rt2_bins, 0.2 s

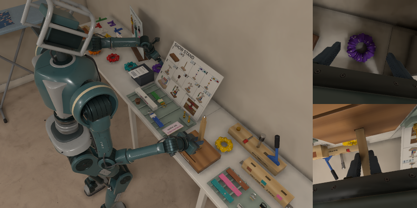R 452 -416 874, 86 -1 -51, 1 100 0, 19. L 668 243 865, 46 -1 -89, -1 -100 0, 110. Base. Camera -149 -914 1932, 39 57 -72, 82 -58 -1

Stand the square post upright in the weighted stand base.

0 128 128 124 128 128 128 255 128 128 128 128 128 128 0 128 128 128
